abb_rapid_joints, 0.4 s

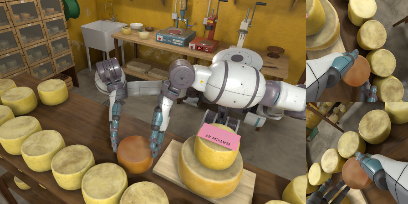R joints 120 53 -46 94 106 -94 110, 730 -214 169, -8 93 -37, 59 -25 -76, 35, tips 72 128 92, 38 178 119, 7 189 126. L joints 160 13 -97 80 116 -73 170, 761 -213 194, 35 -81 -48, -8 -54 84, 36, tips 72 -128 92, 38 -177 120, 6 -190 125. Torso joints 372. Camera 1208 92 694, -72 -38 -58, -49 87 4
T_ROB_R: MoveAbsJ [119.5,53.2,-45.7,93.9,106.4,-93.7,109.6], vmax, fine, tool0;
T_ROB_R: g_MoveTo 35.3;
T_ROB_R: Set_thumb [72.2,127.7,91.7];
T_ROB_R: Set_index [38.3,177.8,119.1];
T_ROB_R: Set_middle [6.6,189.1,126.1];
T_ROB_L: MoveAbsJ [160.1,13.2,-97.1,80.0,115.8,-73.4,169.9], vmax, fine, tool0;
T_ROB_L: g_MoveTo 35.5;
T_ROB_L: Set_thumb [72.4,-127.8,91.6];
T_ROB_L: Set_index [37.8,-177.5,119.7];
T_ROB_L: Set_middle [5.7,-190.1,125.1];
Set_torso [372.4];

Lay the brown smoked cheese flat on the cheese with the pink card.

T_ROB_R: MoveAbsJ [126.2,48.6,-45.3,87.9,109.6,-97.4,110.3], vmax, fine, tool0;
T_ROB_R: g_MoveTo 20.5;
T_ROB_R: Set_thumb [72.4,127.7,91.7];
T_ROB_R: Set_index [39.8,162.7,133.9];
T_ROB_R: Set_middle [9.6,176.1,139.1];
T_ROB_L: MoveAbsJ [161.9,12.6,-93.5,74.3,118.0,-75.5,166.3], vmax, fine, tool0;
T_ROB_L: g_MoveTo 19.5;
T_ROB_L: Set_thumb [72.5,-127.8,91.6];
T_ROB_L: Set_index [36.8,-163.4,132.8];
T_ROB_L: Set_middle [8.7,-173.6,141.4];
